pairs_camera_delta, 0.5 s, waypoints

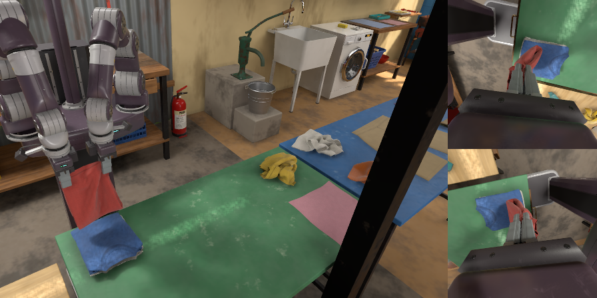R -484 100 978, -14 76 63, -59 -58 56, 6. L -384 62 1042, -14 77 62, 59 57 -57, 8. Base. Camera 1709, 6 -84 -55

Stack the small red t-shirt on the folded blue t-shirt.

R: position x=-4 y=+32 z=+21 rotation rx=+7.7 ry=-3.0 rz=+5.7 grip=-2 | L: position x=-3 y=+33 z=+20 rotation rx=+8.0 ry=-3.1 rz=+5.3 grip=-3
